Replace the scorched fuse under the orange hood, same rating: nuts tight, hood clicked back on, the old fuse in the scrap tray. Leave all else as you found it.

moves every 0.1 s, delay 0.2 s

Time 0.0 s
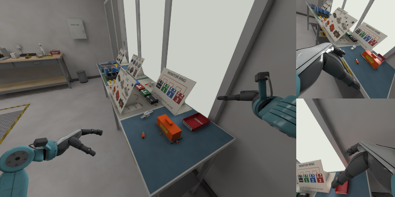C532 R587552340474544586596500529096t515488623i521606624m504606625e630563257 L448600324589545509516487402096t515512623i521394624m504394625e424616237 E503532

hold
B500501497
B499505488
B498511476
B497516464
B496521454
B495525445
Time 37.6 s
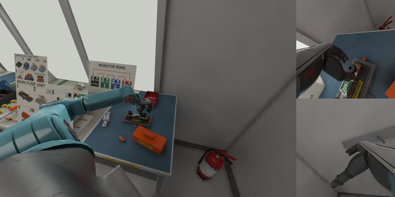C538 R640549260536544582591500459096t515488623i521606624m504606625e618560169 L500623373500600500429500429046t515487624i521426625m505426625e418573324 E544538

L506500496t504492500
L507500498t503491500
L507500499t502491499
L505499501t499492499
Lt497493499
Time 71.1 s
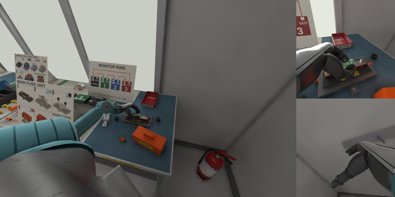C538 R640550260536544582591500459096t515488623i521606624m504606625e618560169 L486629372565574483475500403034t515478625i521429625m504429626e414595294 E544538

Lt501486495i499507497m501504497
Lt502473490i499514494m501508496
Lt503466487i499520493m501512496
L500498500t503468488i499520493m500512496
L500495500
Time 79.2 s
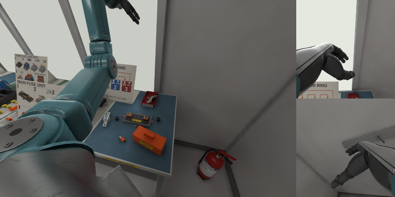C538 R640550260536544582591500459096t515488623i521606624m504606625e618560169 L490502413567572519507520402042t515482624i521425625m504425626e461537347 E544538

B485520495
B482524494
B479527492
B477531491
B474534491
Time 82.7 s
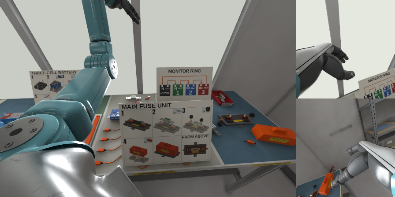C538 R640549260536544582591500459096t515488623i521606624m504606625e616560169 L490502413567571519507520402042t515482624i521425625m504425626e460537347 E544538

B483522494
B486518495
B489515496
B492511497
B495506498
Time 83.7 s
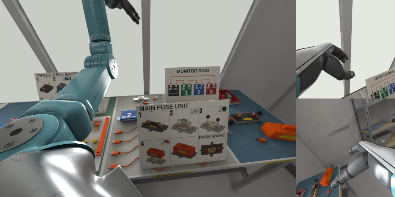C538 R640550260536544582591500459096t515488623i521606624m504606625e618560169 L490502413567572519507520402042t515482624i521425625m504425626e462537347 E544538

hold
hold
L499509501t500502500i500498500m500498500
L498519503499500500500
L497532505498500500500
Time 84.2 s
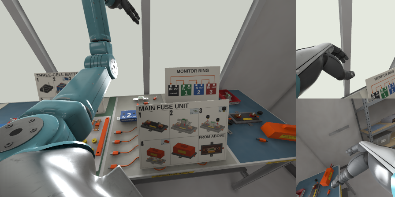C538 R640549260536544582591500459096t515488623i521606624m504606625e618560169 L490502413567571519507520402043t515482624i521425625m504425626e462537347 E544538

L497541506498500500500
L496551507497499500500
L495556507497499500500
L495559507497499500500
L495560508497500500500
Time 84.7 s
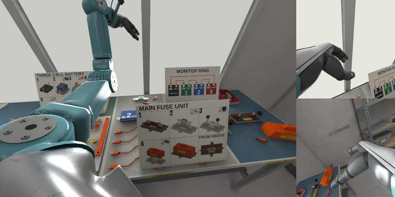C538 R640549260536544582591500459096t515488623i521606624m504606625e618560169 L489520416567572517507517402046t515484624i521423625m504423626e459551346 E544538

L495560508497500500500
L495560507497499500500
L495559507497499500500
L496559507497499500500
L496560507497499500500
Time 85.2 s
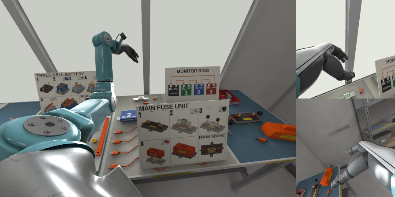C538 R640549260536544582591500459096t515488623i521606624m504606625e618560169 L486554420568572514509511401046t515484624i521423625m504423626e456573340 E544538

L496560507497499500500
L495560507497499500500
L495560507497499500500
L496560506497499500500
L496558506497499500500
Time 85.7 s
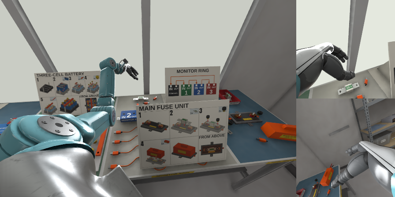C538 R640549260536544582591500459096t515488623i521606624m504606625e618560169 L484582423568573512510507401046t515484624i521423625m504423626e455586331 E544538

L496554506497499500500
L497547505498499500500
L497536504
L498525502499499501500
L499512501
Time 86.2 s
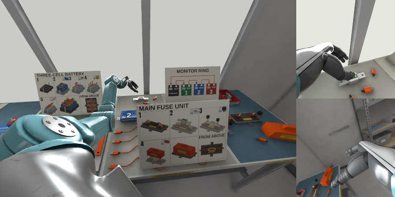C538 R640549260536544582591500459096t515488623i521606624m504606625e618560169 L482613426568573508511501401046t515484624i521423625m504423626e455591327 E544538

hold
L500500500500500500500
hold
hold
L503507499500501500500
L506514498
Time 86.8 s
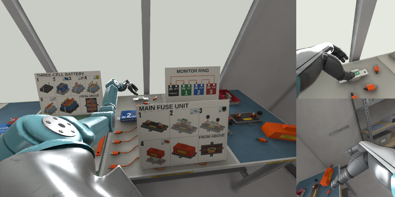C538 R640549260536544582591500459096t515488623i521606624m504606625e618560169 L481618427568573508512500401046t515484624i521423625m504423626e455591327 E544538

L509521497500501500500
L511524497500501500500
L511523497
L509518499500501500500
L509515500
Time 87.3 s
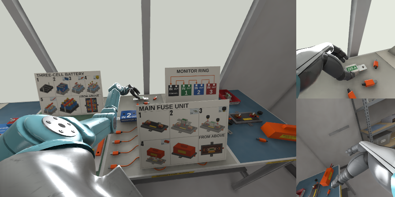C538 R640549260536544582591500459096t515488623i521606624m504606625e618560169 L485627426568573507510500400046t515484624i521423625m504423626e457592326 E544538

L508512501
L505508500
L502503500
hold
hold
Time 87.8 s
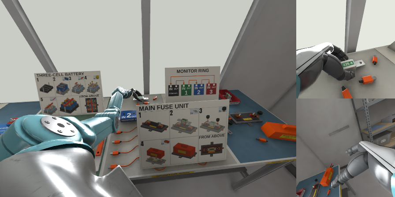C538 R640549260536544582591500459096t515488623i521606624m504606625e618560169 L489634426568573506509500400046t515484624i521423625m504423626e459592327 E544538

Lt500497500i500503500m500503500
Lt500491500i500508500m500509500
Lt500487500i500512500m500513500
Lt500488500i500512500m500513500
Lt500489500i500511500m500506500
Lt500495498i499503499m500503498
Lt501482494i499509496m500506496
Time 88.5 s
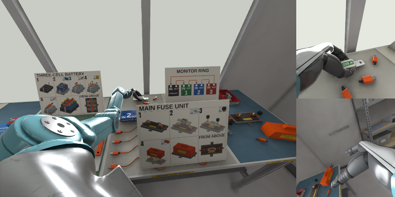C538 R640549260536544582591500459096t515488623i521606624m504606625e618560169 L489633426568573506509500400027t515475625i521433626m504433626e459592327 E544538

Lt503471489i499517493m500511495
L500498500t503468487i499520492m500512495
L500490500t503468488i499520493
L500481500
L498474500m501512496
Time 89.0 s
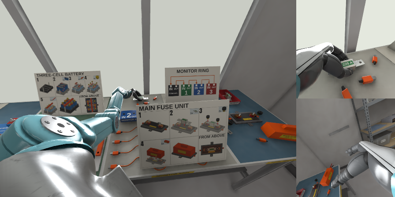C538 R640549260536544582591500459096t515488623i521606624m504606625e618560169 L489634426568573506509500400024t515473624i521434625m504434625e459592327 E544538

L496469500e501501499
L492461499501500500500e499500500
L489453498502500500500
L484445498503500500500
L483440497
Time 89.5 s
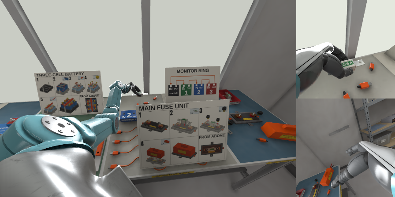C538 R640549260536544582591500459096t515488623i521606624m504606625e618560169 L487619425568573507509501400024t515473624i521434625m504434626e459593326 E544538

L482437497502500500500
L483436497503500500500
L483436497503501500500
L482437497503501500500
L482437497503500500500
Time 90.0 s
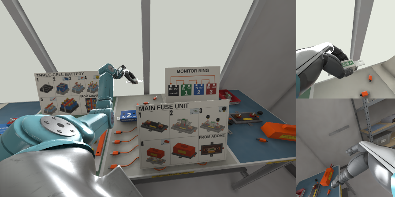C538 R640549260536544582591500459096t515488623i521606624m504606625e618560169 L479592424567573510510505401024t515473624i521434625m504434626e453587330 E544538

L483437497503500500500
L483436496504500500500
L483436497504500500500
L484436497505500500500
L484437497505500500500
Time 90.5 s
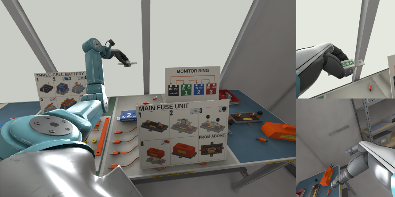C538 R640549260536544582591500459096t515488623i521606624m504606625e618560169 L469555422567573515509511401024t515473624i521434625m504434626e447572339 E544538

L484437497505500501500
L484437497505500501500
L485441497506500500500
L487448497506500500500
L490459497504499500500
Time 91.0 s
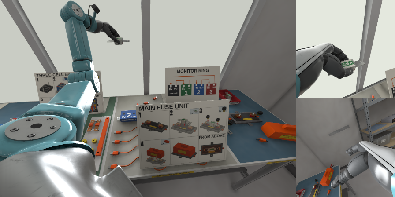C538 R640549260536544582591500459096t515488623i521606624m504606625e618560169 L461522421566572521509520402024t515473624i521434625m504434626e442549344 E544538

L493471498503499500500
L497484499
hold
hold
hold
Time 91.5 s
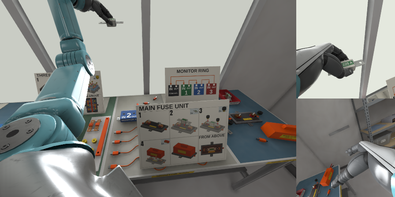C538 R640549260536544582591500459096t515488623i521606624m504606625e618560169 L456503420566571525509526404024t515473624i521434625m504434626e441533344 E544538

hold
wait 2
B502498501
B504494502
B507490502
B511486503
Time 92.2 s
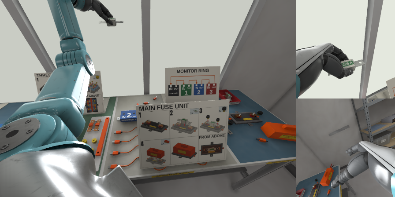C538 R640549260536544582591500459096t515488623i521606624m504606625e618560169 L456503420566571526510526404024t515473624i521434625m504434626e442533344 E544538

B514482505
B517478506
B520475507
B523472508
B525468509
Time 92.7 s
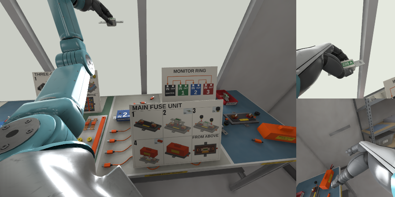C538 R640549260536544582591500459096t515488623i521606624m504606625e618560169 L456503420566571526510526404024t515473624i521434625m504434626e441533344 E544538

B527464509
B530461510
B533459511
B535456512
B537453513
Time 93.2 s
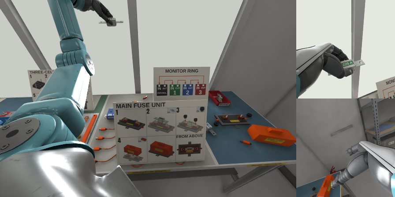C538 R640549260536544582591500459096t515488623i521606624m504606625e618560169 L456503420566571526510526404024t515473624i521434625m504434626e441533344 E544538

B539451514
B540449514
B541447514
B543446515
B544445515
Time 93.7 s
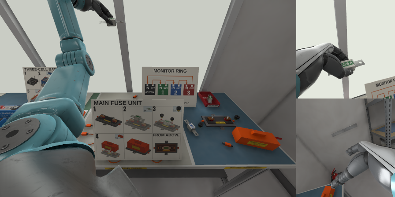C538 R640549260536544582591500459096t515488623i521606624m504606625e618560169 L456503420566571526510526404024t515473624i521434625m504434626e441533344 E544538

B545443515
B546442516
B546442516
B546442516
B546442516
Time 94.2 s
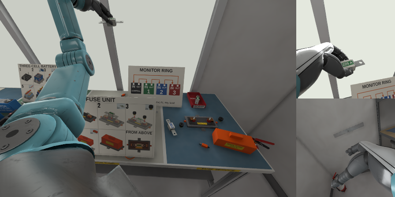C538 R640549260536544582591500459096t515488623i521606624m504606625e618560169 L456503420566571526510526404024t515473624i521434625m504434626e441533344 E544538

B546442516
B546442515
B545443515
B544445515
B542446515
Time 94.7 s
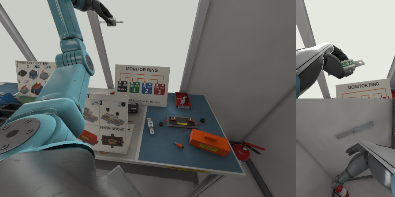C538 R640549260536544582591500459096t515488623i521606624m504606625e618560169 L456503420566571526510526404024t515473624i521434625m504434626e441533344 E544538

B541448514
B540450514
B538452513
B536454512
B534456512
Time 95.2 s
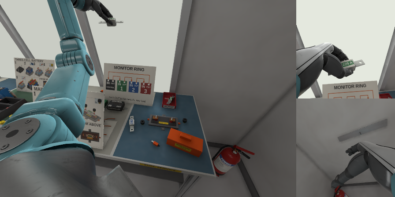C538 R640549260536544582591500459096t515488623i521606624m504606625e622560169 L456503420566571526510526404024t515473624i521434625m504434626e444533343 E544538

B532459511
B530463510
B527466509
B524469509
B521472508
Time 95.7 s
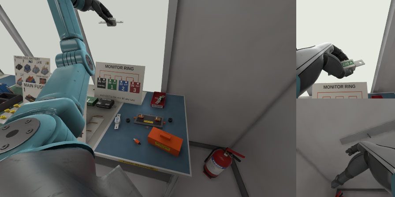C538 R640550260536544582591501459096t515488623i521606624m504606625e621560169 L456503420566571526510526404024t515473624i521434625m504434626e443533344 E544538

B519476506
B516480505
B513484505
B509487504
B506491502
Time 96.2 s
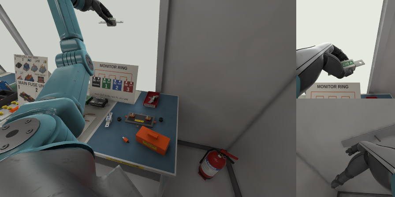C538 R640550260536544582591501459096t515488623i521606624m504606625e619560169 L456503420566571526510526404024t515473624i521434625m504434626e442533344 E544538

B503496501
hold
hold
hold
hold
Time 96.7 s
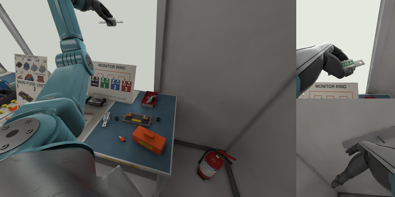C538 R640550260536544582591501459096t515488623i521606624m504606625e618560169 L456503420566571526510526404024t515473624i521434625m504434626e441533344 E544538

hold
hold
hold
hold
hold
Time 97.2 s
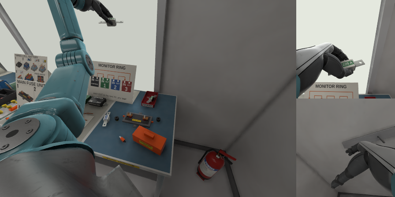C538 R640549260536544582591500459096t515488623i521606624m504606625e618560169 L456503420566571526510526404024t515473624i521434625m504434626e441533344 E544538

L501500500
L503502501
L508505501500501500500
L515509502499503500500
L520513504498504500500
L525518504498504500500
L529523503499505500500
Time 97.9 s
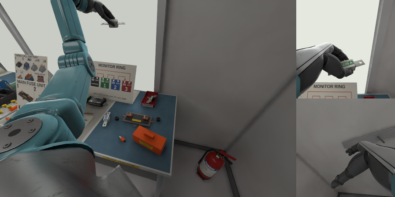C538 R640549260536544582591500459096t515488623i521606624m504606625e618560169 L460505421566571524508526404024t515473624i521434625m504434626e442535344 E544538

L532528503498506500500
L534533502497507500500
L535538499497507500500
L534543497498507500500
L533548494497508501500e506537494
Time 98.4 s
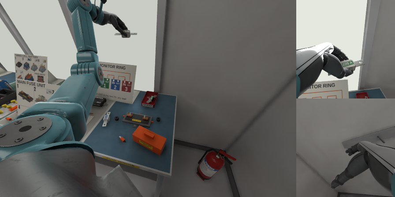C538 R640549260536544582591500459096t515488623i521606624m504606625e618560169 L475519422568572515498522402024t515473624i521434625m504434626e448545346 E544538

L532553491497508501500e503539492
L528555488497508501500e501541488
L524558484496508500500e499542485
L519559480496507500500e496542481
L515559477497506501500e493542477
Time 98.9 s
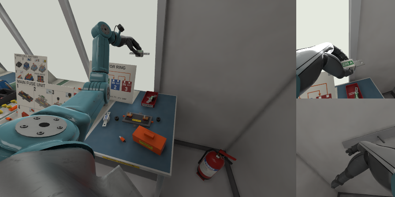C538 R640549260536544582591500459096t515488623i521606624m504606625e618560169 L492545418568573502485517403024t515473624i521434625m504434626e451565342 E544538

L510558474497505501500e490540474
L505556471497505501500e487537471
L500553470496504501500e485534469
L495550469497503501500e483530468
L492546468497502501500e481527466
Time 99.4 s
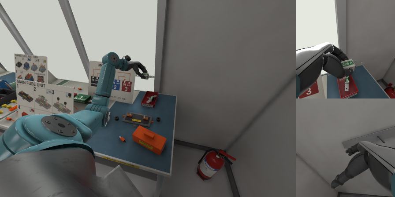C538 R640549260536544582591500459096t515488623i521606624m504606625e618560169 L499573407568573492476512404024t515473624i521434625m504434626e447587330 E544538

L490541468497501501500e480522466
L489536469497501501500e481518466
L487531471497500501500e482514468
L487527472497500501500e482511469
L487523475498500501500e483508472
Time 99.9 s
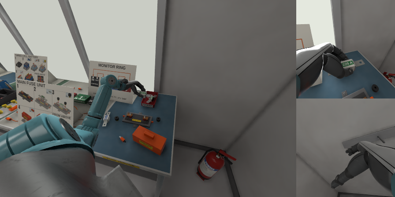C538 R640549260536544582591500459096t515488623i521606624m504606625e618560169 L495599388566574486472507404024t515473624i521434625m504434626e437600312 E544538

L487518478498500501500e486506475
L489514481e488504479
L491511485e490502483
L493508489499500500500e493501487
L496504493e495500492
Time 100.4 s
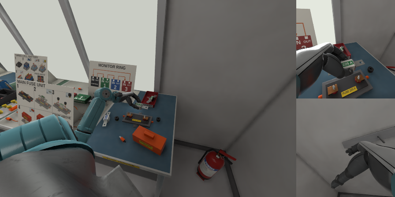C538 R640549260536544582591500459096t515488623i521606624m504606625e618560169 L488610376565574484473503404024t515473624i521434625m504434626e429605297 E544538

L498502497
hold
hold
L500500500
L500506500500499501500
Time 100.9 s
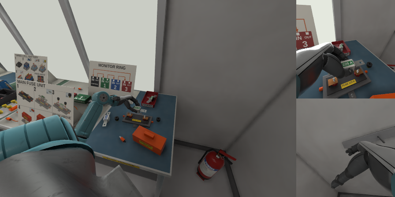C538 R640549260536544582591500459096t515488623i521606624m504606625e618560169 L486613372565574483473502404024t515473624i521434625m504434626e427605293 E544538

L500512500
L500516500
L500517500
L500516499
L500514499
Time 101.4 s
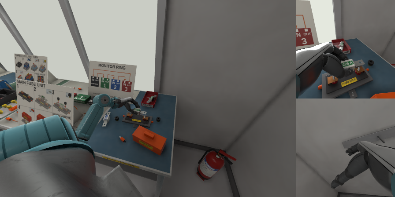C538 R640549260536544582591500459096t515488623i521606624m504606625e618560169 L486618372564575484473502404024t515473624i521434625m504434626e428606292 E544538

L500509499
L500503500
hold
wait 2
L500500500
L500502500
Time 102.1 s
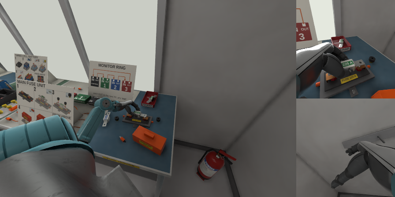C538 R640549260536544582591500459096t515488623i521606624m504606625e618560169 L486623372564575484473502404024t515473624i521434625m504434626e429607290 E544538

L500504500
L500505500t504468488i500519494m500513495
L500505500
L500504500
L500504500
L500505500
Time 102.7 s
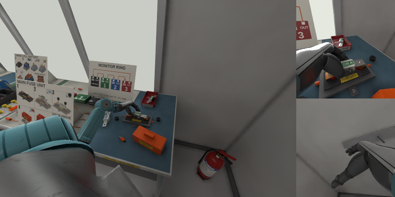C538 R640549260536544582591500459096t515488623i521606624m504606625e618560169 L487625372564575484473502404024t515473624i522434625m504434626e429607289 E544538

L500505500
L500505500
L500505500
hold
hold
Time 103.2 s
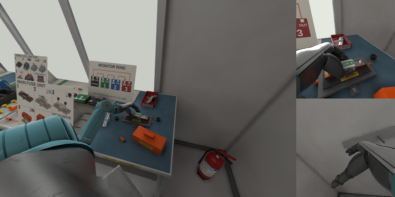C538 R640549260536544582591500459096t515488623i521606624m504606625e618560169 L487628372564575484473502404024t515473624i522435625m504434626e430608289 E544538

L500501500t503475492i499514496m500509497
Lt501491498i499505499m500503499
Lt500501500i500499500m500499500
L500501500501500500500t500501500i500499500m500499500
L500501500501501500500t500502500i500498500m500498500
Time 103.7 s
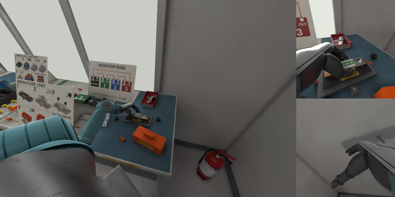C538 R640549260536544582591500459096t515488623i521606624m504606625e618560169 L486629372565575484473502404024t516473624i522434625m504434626e430608289 E544538

L500499500t500502500i500498500m500498500
L498492500t499505500i500495500m500495500
L495484501500499500500t499509500i500490500m500491500
L492476502499499501500i499492500
L489473502499498502500t500504500
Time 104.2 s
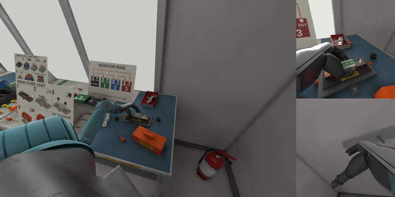C538 R640549260536544582591500459096t515488623i521606624m504606625e618560169 L486628372564575484472503404030t516476625i522431626m504431626e429607289 E544538

L483475500501496509500
L475481498502494516500
L470488497502493521500m500500499
L467495497502491524500
L465501497502491526500
